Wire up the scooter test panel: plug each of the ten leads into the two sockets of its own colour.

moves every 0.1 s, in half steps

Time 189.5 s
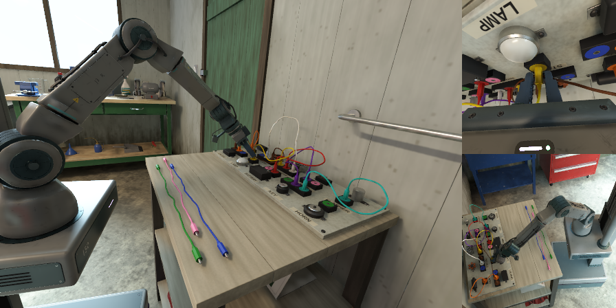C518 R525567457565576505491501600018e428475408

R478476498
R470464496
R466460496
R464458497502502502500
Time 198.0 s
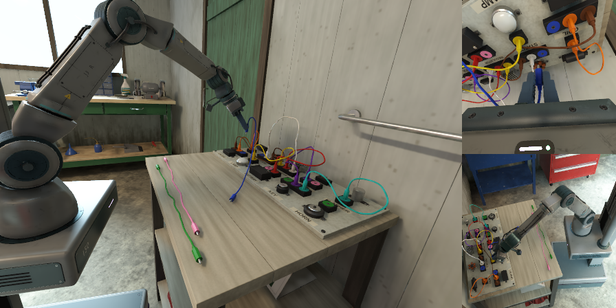C518 R517541467559580512482498598011e425467397

R546488525495490485500
R536490517
R519496510
R507500503
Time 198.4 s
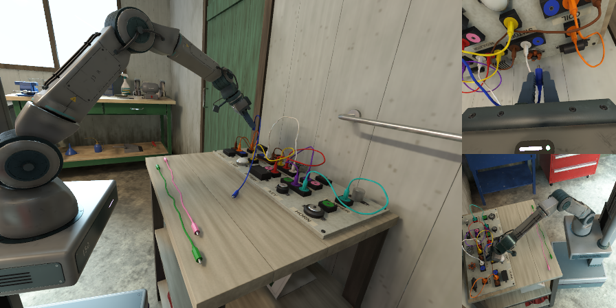C518 R523539470562578512479501598011e428471401

hold
hold
hold
R510514502
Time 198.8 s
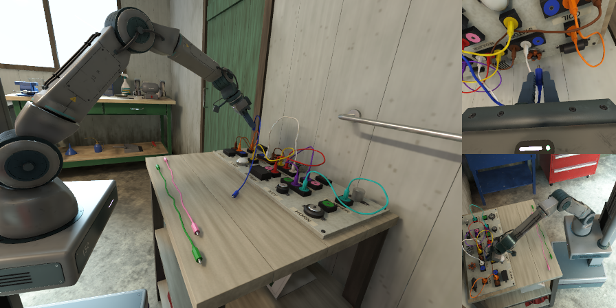C518 R523540470562578512479501598011e428471401

R519528506
R529544507
R531550508
R531554506
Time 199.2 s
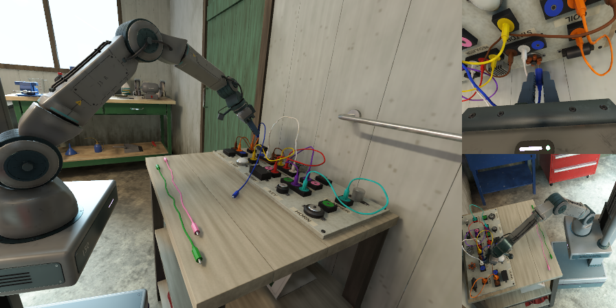C518 R528547471562578512480501598011e433476404

R531554506
R529554505
R528552505
R522546504
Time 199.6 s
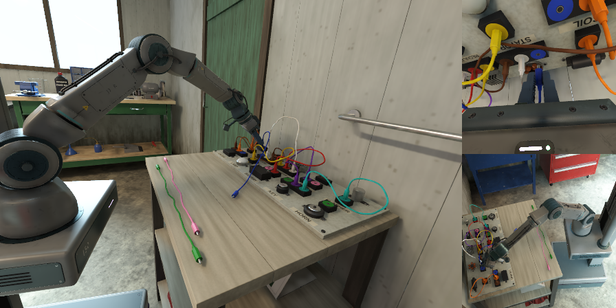C518 R534559473562578512479501598011e438483408

R516534503e519522506
R508516501
hold
R500500500
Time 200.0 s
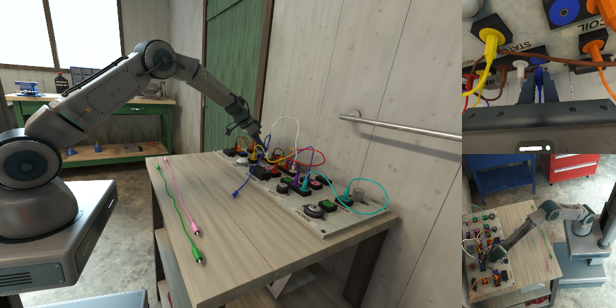C518 R536563473562578512479501598011e441486409

hold
R500502500
R498504500
R496510501
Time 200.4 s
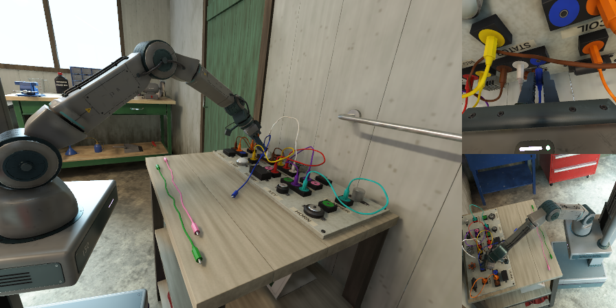C518 R536564473562578512479501598011e441486409

R498514500
R500512500
R500512498
R500516500
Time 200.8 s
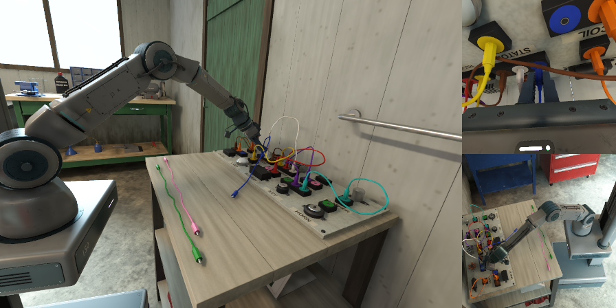C518 R536566473562577513479501598011e441486410

R502522500
R502528500
R502530500
R500532500
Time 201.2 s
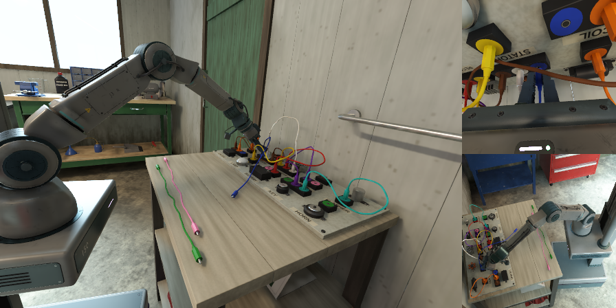C518 R536567473563576513479500598012e440487410

R500532500497500504500
hold
hold
hold
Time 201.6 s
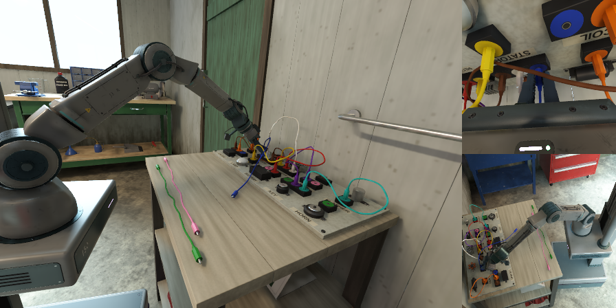C518 R536568473564576513479501598012e440487411

R500522500
R498514500
R498506500
R498500500
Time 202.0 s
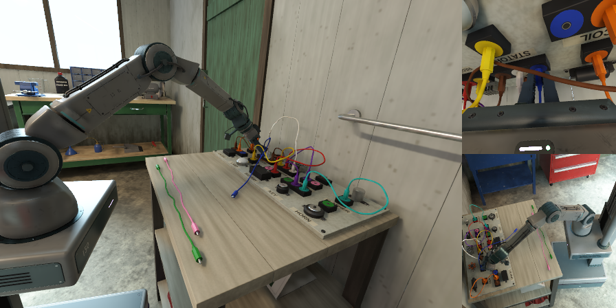C518 R537568473563577513479501598012e440487411

R498498500
hold
hold
R498508500
R498516500
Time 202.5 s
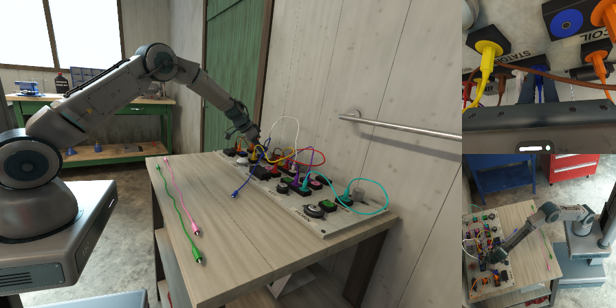C518 R536568473562577512479501598012e441487410

R500526500
R500532500
R500534500
hold
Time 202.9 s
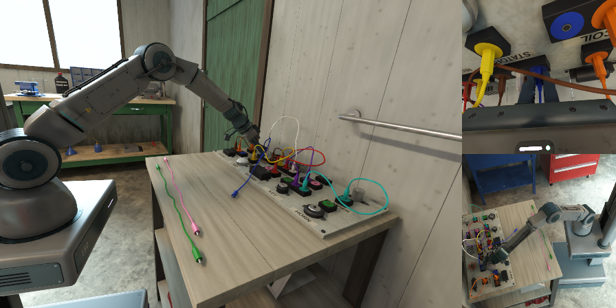C518 R536568473564576513479501598012e440488411

hold
R500530500
R500520500
R498512500
R498504500
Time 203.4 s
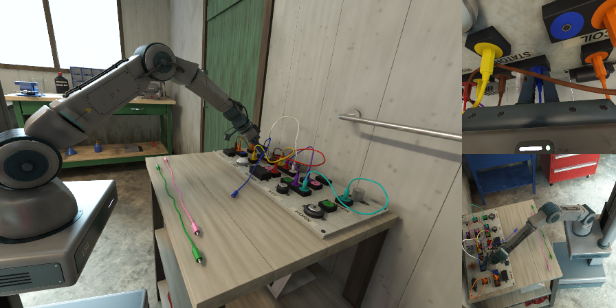C518 R536568473563576513479501598012e440487411

R498498500
R498496500
hold
hold
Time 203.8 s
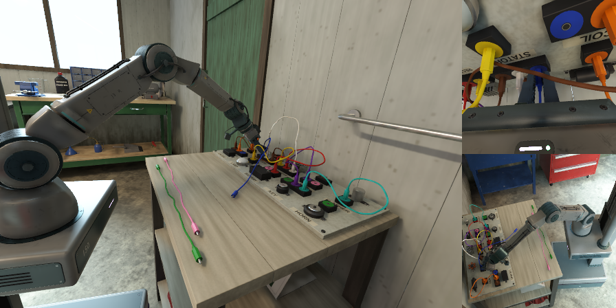C518 R536568473562577512479501598012e441487411

R498496500500500500510
R498496500500500500506
hold
R500500498
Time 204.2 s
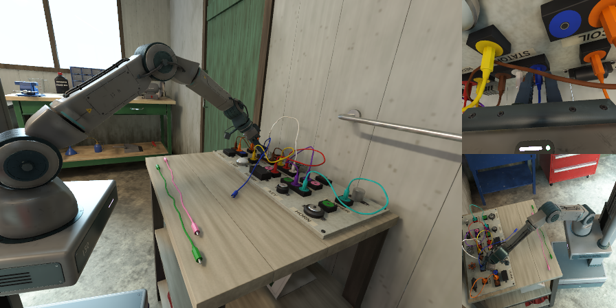C518 R536568473562577512479501598018e440487410

R496494497
R485480495
R472464495
R469448494
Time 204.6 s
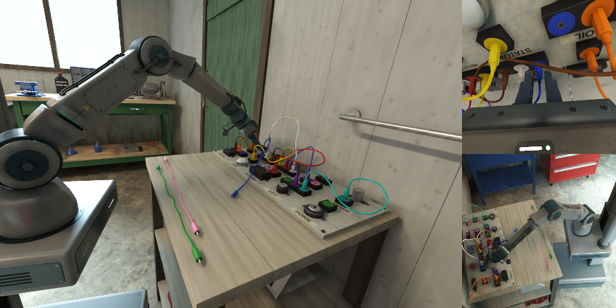C518 R532562473562577512479501598018e438484409

R469440492497498504500
R471436493492494509500
R471438491487490516500
R472438487482486521500
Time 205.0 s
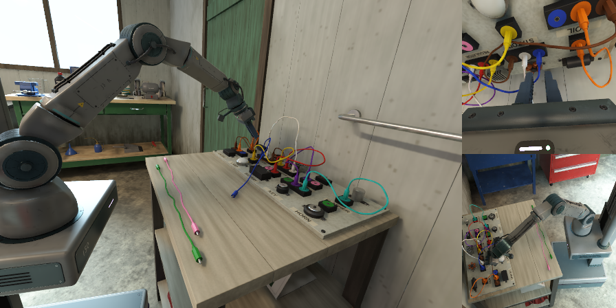C518 R526550471555583510474506596018e435477404

R471448472479484527500
R472460456476482528500
R476480443476482528500
R481498436477484526500
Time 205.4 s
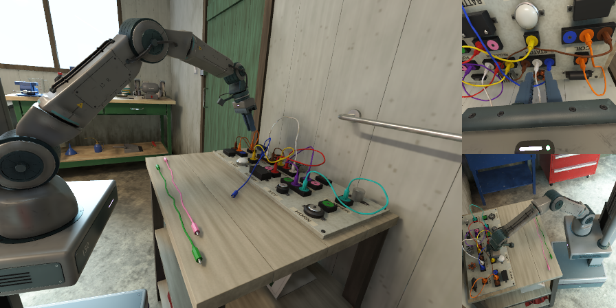C518 R521543461537593501461515591018e438476398

R484510434477484526500
R486512434477482526500
R486514432476482528500
R486516432476484528500
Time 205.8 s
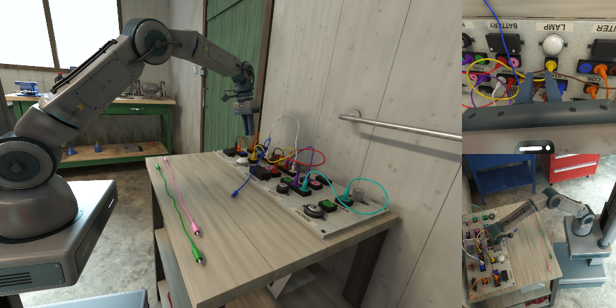C518 R518545449522597491448519583018e442477394

R486514432477484526500
R486512432477484526500
R486514432476484528500
R486516432476484528500
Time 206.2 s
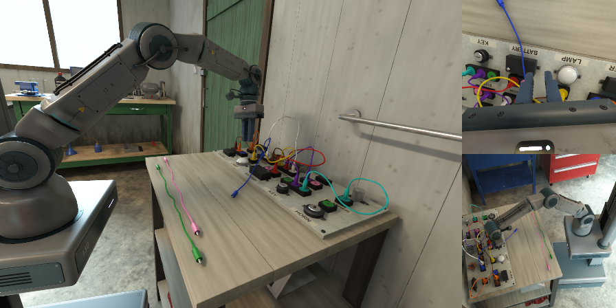C518 R514548434502597475434520572018e446479392

R486514432477482526500
R486512432477482526500
R488516433477484526500e522516490
R488518435475484526500
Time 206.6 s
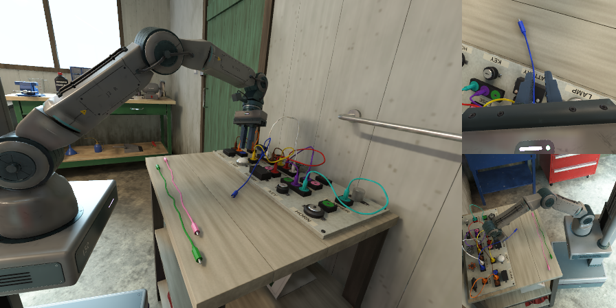C518 R512551420488590459422517560018e450482390

R486520434475484526500
R485526436476484528500
R487530439476484528500
R489534439477482526500
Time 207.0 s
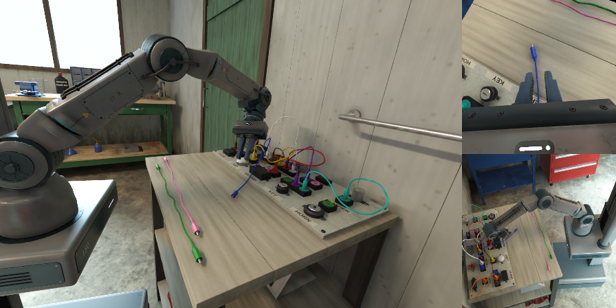C518 R508557407477578442413510548018e454486390

R488536443477482524500
R490538445479484525500
R491538451484488519500
R492532464490494510500
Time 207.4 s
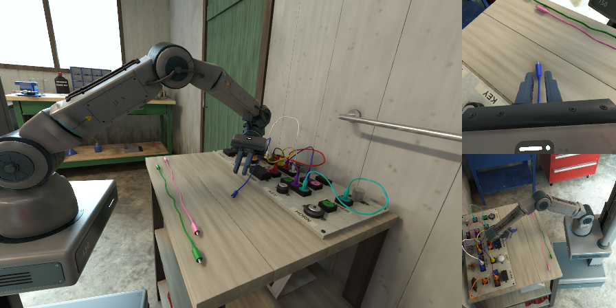C518 R507564397473567431408502538018e457490389

R494520477495498503500
hold
hold
R500500500500500500500
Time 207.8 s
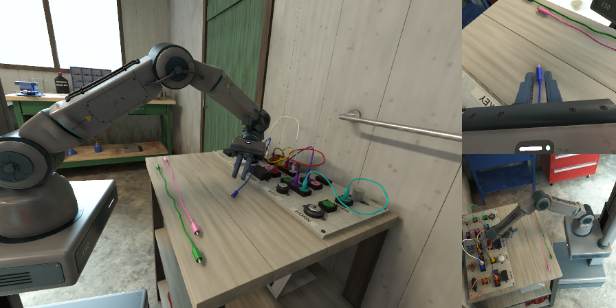C518 R506566394472565429407501537018e457490389

hold
R497508493
R494518487
R494530479
